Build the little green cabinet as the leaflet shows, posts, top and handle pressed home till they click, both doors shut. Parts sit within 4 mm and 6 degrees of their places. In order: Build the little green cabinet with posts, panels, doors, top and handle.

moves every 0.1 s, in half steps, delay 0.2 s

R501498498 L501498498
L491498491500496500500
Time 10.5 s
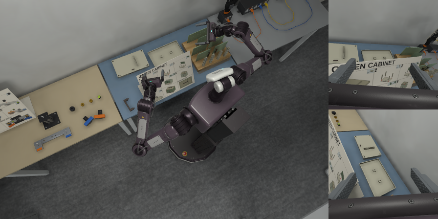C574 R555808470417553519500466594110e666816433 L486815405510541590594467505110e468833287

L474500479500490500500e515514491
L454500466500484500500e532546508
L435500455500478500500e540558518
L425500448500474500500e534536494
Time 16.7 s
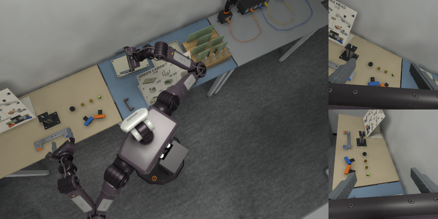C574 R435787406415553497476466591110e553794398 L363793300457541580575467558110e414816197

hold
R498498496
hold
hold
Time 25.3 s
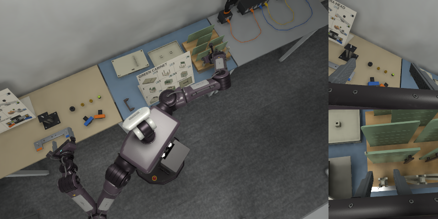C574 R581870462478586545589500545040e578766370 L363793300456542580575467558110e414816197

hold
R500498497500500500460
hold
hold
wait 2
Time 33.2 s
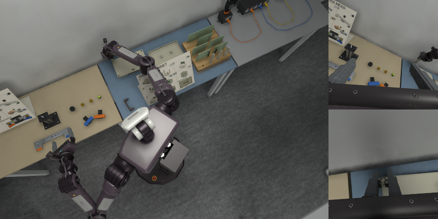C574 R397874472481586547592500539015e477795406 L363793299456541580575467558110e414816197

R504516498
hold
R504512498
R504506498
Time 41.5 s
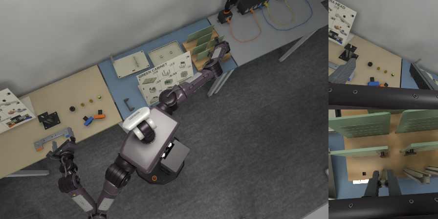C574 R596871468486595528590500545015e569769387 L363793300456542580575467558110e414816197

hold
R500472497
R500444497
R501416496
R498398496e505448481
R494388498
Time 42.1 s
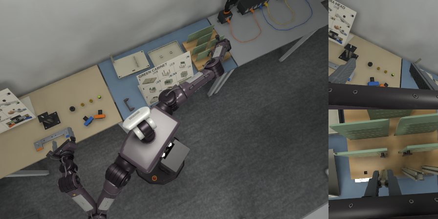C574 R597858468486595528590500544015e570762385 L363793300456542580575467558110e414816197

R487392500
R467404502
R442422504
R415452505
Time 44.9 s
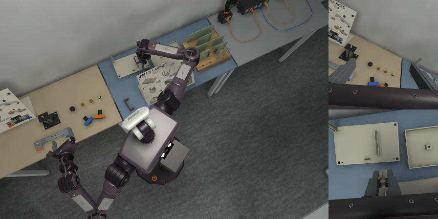C574 R456856444487595528591500541015e537780411 L363793300456542580575467558110e414816197

R397524467e398536517
R397524467e396520513
R401522470502502501500e396504507
R414518475e408498502
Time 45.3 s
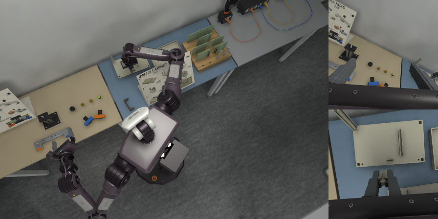C574 R433861437488595528591500540015e515788415 L363793300456542580575467558110e414816197

R430514478e421504495
R452510483
R469506487
R487502494
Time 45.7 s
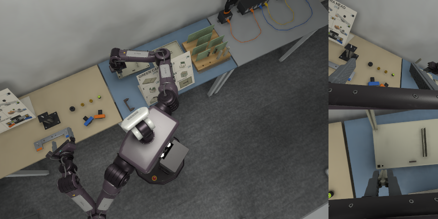C574 R417865433488595529592500540015e499788414 L363793300456542580575467558110e414816197

hold
hold
hold
hold
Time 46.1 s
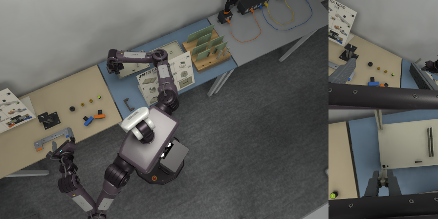C574 R415866432487595529592500540015e497789414 L363793300457542580575467558110e414816197

hold
R503500500
hold
hold
R503498500
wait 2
R495506512
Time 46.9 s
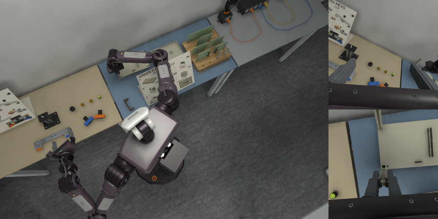C574 R415866433487595529592500540015e497789414 L363793300456542580575467558110e414816197

R489514522
R492520516
R498522506
R503520500
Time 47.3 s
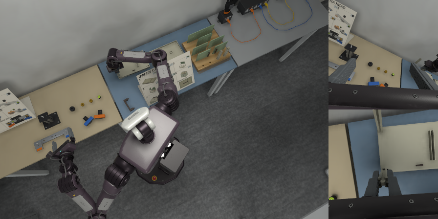C574 R413869436488595529592500540015e495790413 L363793300457542580575467558110e414816197

R503518497
R503510497
hold
hold
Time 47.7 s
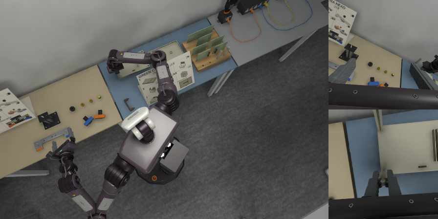C574 R413873436487595529592500540015e495791413 L363793300456542580575467558110e414816197

R503506500
R503516500
R501518498
R501516498
hold
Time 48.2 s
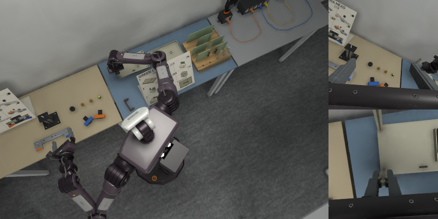C574 R413874436487595529592500539015e495792413 L363793300456541580575467558110e414816197

hold
R503516500
hold
R503514500
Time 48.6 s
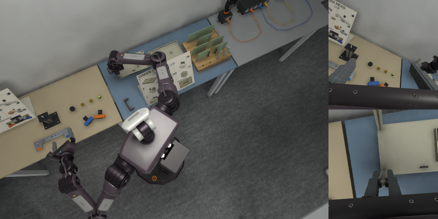C574 R413875436487595529592500539015e494792413 L363793299457541580575467558110e414816197

R503508500
R503502500498500499525
R503500500
hold
hold
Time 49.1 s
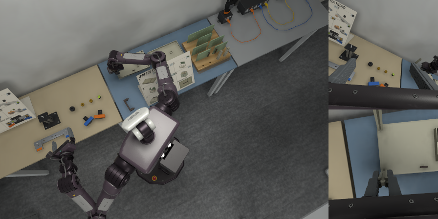C574 R413875436488595529592500539016e494792413 L363793300457542580575467558110e414816197

hold
hold
hold
hold
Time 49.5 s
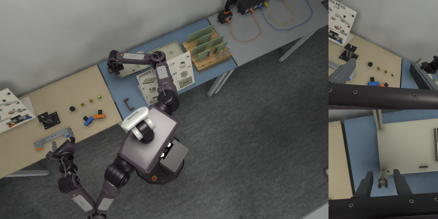C574 R413875436488595529592500539040e494792413 L363793300456542580575467558110e414816197

R501474498
R501448498
R503430500
R503428500e496466507
R501442498e492462506
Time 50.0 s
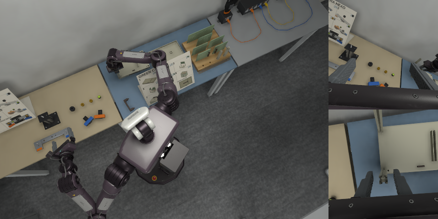C574 R413866436488595529592500540040e495789414 L363793300457542580575467558110e414816197

R501462498e493466505
R503482500
hold
hold
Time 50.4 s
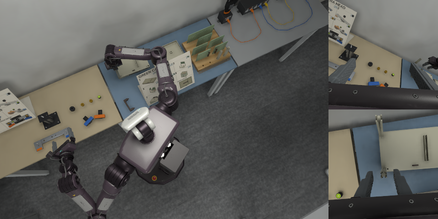C574 R413857436488595529592500540040e495782415 L363793300457542580575467558110e414816197

L495498481500494500500e512494489
L488498459500488500500e527494480
L478498435500480500500e532514493
L471500419500476500500e532528506
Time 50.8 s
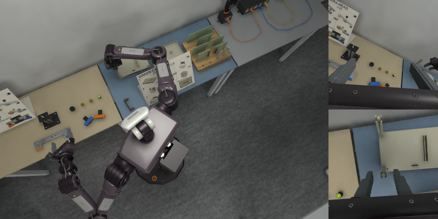C574 R413857436488595529592500539040e495782415 L361793296453542578572467561110e417816195

L469500415500474500500e538516495
L469500418500474500500e545496477
L473500429500476500500e541486472
L479498441500480500500e533484476
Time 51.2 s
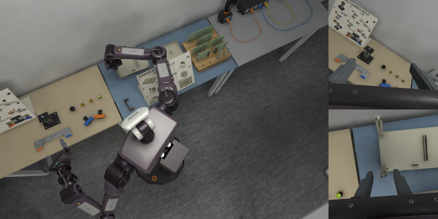C574 R413857436488595529592500539040e495782415 L354793278439541568559467573110e426820194

L486498457500486500500e522486482
L492498472499492502500e515490489
L496498486e506492492
L500498497500498500500
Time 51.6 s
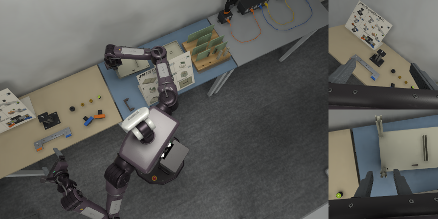C574 R413857436488595529592500539040e495782415 L350793268432542561551467579110e433817190

hold
hold
L504500498 B500499500
B496492500
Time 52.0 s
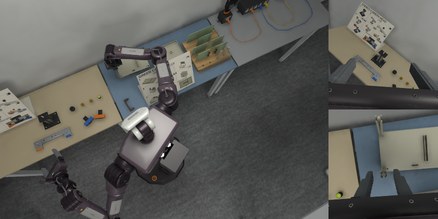C574 R413857436488595529592500539040e495782415 L350793268432542560550467580110e433817189

B490479501
B484465501
B480456501
B478452501
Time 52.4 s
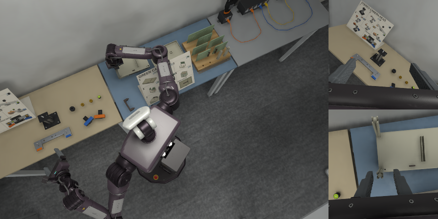C574 R419856439488595529592499540040e503782420 L356794271432542560550466580110e441817194

B479454501
B482462501
B488474501
B495489500
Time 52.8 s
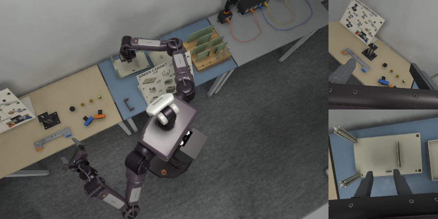C574 R441857454487595528592500540040e520782431 L379793286431541560550468580110e459817205

hold
hold
hold
hold
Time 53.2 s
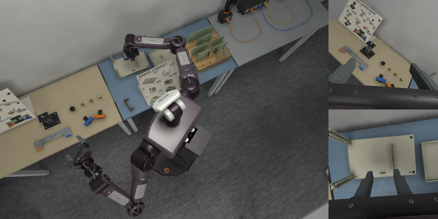C574 R440857453488595529592499540040e522782433 L377794284432542560550467580110e462817207

hold
hold
hold
hold
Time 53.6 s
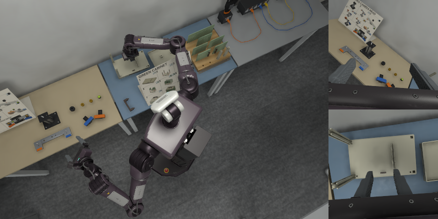C574 R442857454488595529592500540040e523782433 L379793285431542560550467580110e462817207

hold
R522496511e515488504
R545496527e538484508
R568494544e558484509
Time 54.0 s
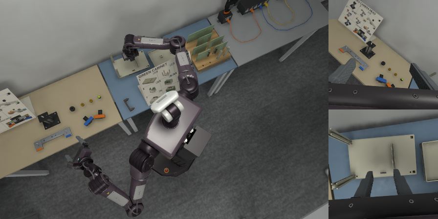C574 R443857454488595529592499540040e524781433 L378794285432542560550467580110e462817207

R584494552500498500500
R592494556
R590492557
R590492557
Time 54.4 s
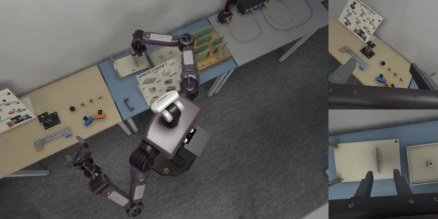C574 R459856465488595529591500541040e540778435 L379793285431542560550467580110e462817207

R592494556502498501500
R591494553
R593492551
R595492548
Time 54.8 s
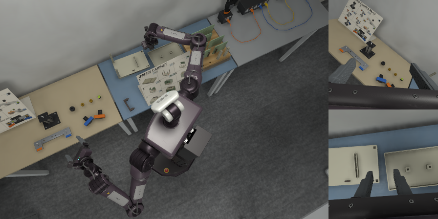C574 R479854478487595529591500542040e557776432 L379793285431542560550467580110e462817207

R598494542
R598494535500498500500
R601494529
R604494522
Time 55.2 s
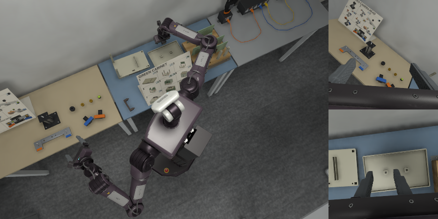C574 R500853488487595529591500542040e570774427 L379793285431542560550467580110e462817207

R605494515
R606494508
R607494500502498501500
R606494495
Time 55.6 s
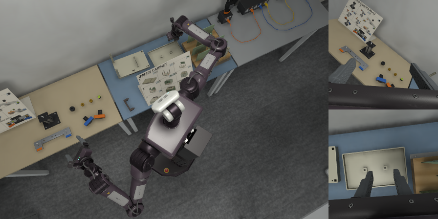C574 R526852492486595529591500543040e582770420 L379793285431542560550467580110e462817207

R606494489e547482453
R605496483e547488450
R605496478
R604496475
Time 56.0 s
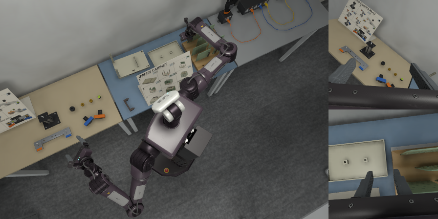C574 R549851490485594529590500543040e594766409 L379793285431542560550467580110e462817207

R606498473501498498500
R601494475
R603496474e525488451
R603496474e520492457
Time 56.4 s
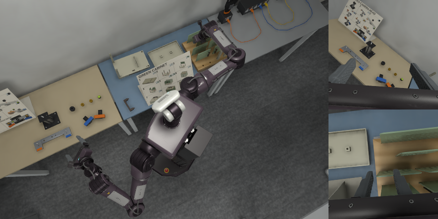C574 R572851485486594530590500544040e601761397 L379793285431542560550467580110e462816207

R604496475e516490462
R604496475e512490471
R601500475
R595508477
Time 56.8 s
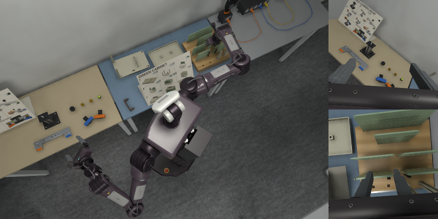C574 R595851480485594530590500544040e605759389 L379793285431542560550467580110e461817207

R585522480500498500500
R560540485
R533556491
R514562496e501536511
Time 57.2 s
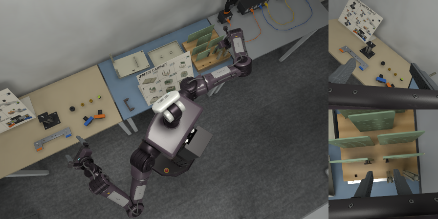C574 R610856476485594530589500545040e606760387 L379793285431542560550467580110e462817207

R504560498
R500548497
R498530499
R500512497
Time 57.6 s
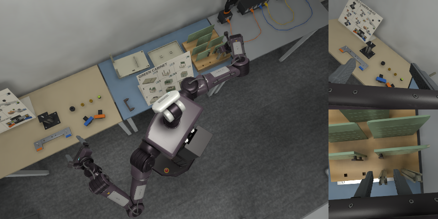C574 R612870476485594529589500545040e605766390 L379793285431542560550467580110e462817207

hold
hold
hold
hold
hold
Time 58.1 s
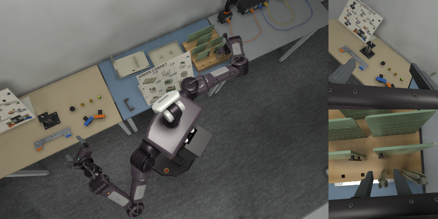C574 R612871476485594530589500545040e605767391 L379793285431542560550467580110e462817207

hold
R498500496
hold
R500498497
hold
hold
R500498497500500500460
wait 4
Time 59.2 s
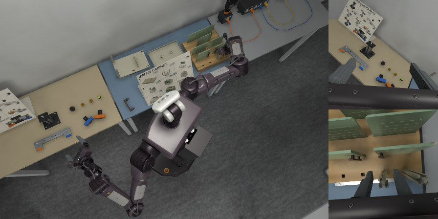C574 R612871476485594530589500545040e605767391 L379793285431542560550467580110e462817207

hold
hold
hold
hold
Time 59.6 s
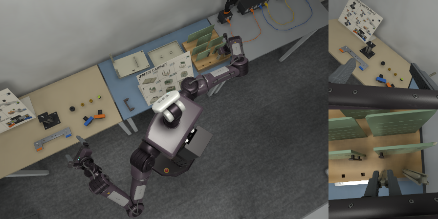C574 R612871476485594530589500545016e605767391 L379793285431542560550467580110e462817207

hold
R500474500
R500448500
R500420497
R498402496e505458473
R495392496
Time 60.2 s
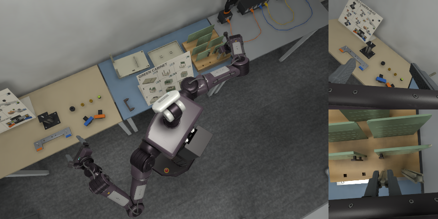C574 R612864476485594530589500545015e606762388 L379793285431542560550467580110e462817207

R488394498
R467406502
R442422504
R420446506500502500500e498486493
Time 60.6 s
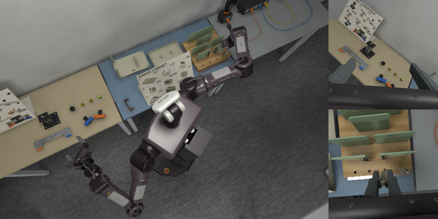C574 R610841476485594530589500545015e605752383 L379793285431542560550467580110e461817207

R403472507e500502503
R396488509
R394496508
R394502508
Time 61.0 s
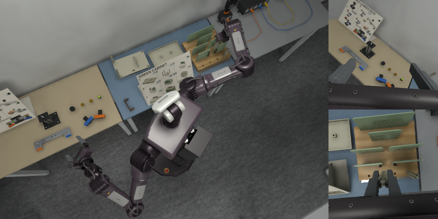C574 R591831477486594530590500544015e605750384 L379793285431542560550467580110e462817207

R394504508
R394508508502502501500e487518541
R394510508e483526548
R397512508
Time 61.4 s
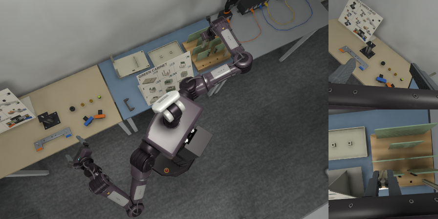C574 R568832480486594530590500544015e602752391 L379793285431542560550467580110e462817207

R397516508
R398520506500502500500
R398522506
R398524506
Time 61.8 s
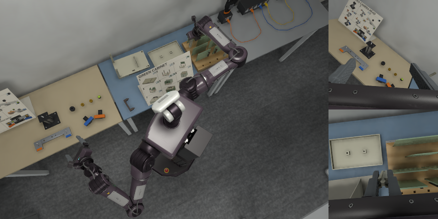C574 R542836482486594530590500543015e596757404 L379793285431542560550467580110e462817207

R400528508
R403530507
R403532507500502500500
R401534506
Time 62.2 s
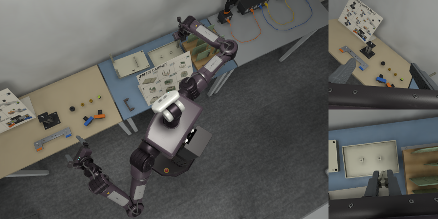C574 R522842484486594530591500542015e585764417 L379793285431542560550467580110e462817207

R401536506
R403534507
R403534507502502501500
R401534506
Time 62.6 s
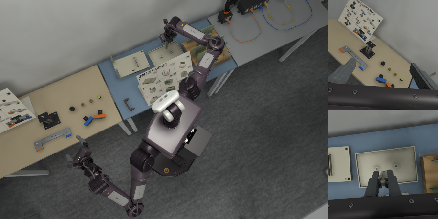C574 R500850486487594530591500541015e569775428 L379793285431542560550467580110e462817207

R402534505e409534525
R404532506e407530518
R406530507
R418530505500502500500
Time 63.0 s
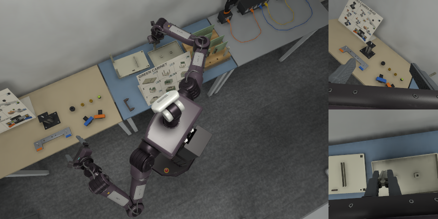C574 R476859488486594530591500541015e550783433 L379793285431542560550467580110e462817207

R432522503
R453516503
R470510501
hold
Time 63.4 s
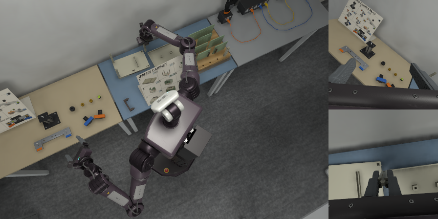C574 R461864489487594530592500540015e534788433 L379793285431542560550467580110e462817207

R498498499
hold
hold
hold
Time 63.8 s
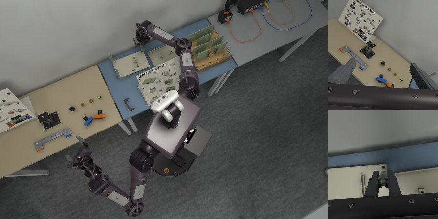C574 R458865490487594530592500540015e532788433 L379793285431542560550467580110e462817207

hold
hold
R504498498
hold
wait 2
